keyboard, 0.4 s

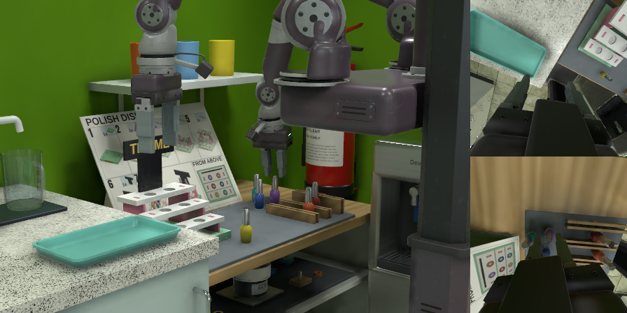R 106 394 1830, 10 98 19, 90 0 -44, 30. L -136 216 1244, 0 100 0, 41 0 91, 73. Base. Camera 493, 0 19 98, 100 0 0

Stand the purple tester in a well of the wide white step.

R> f15 s1
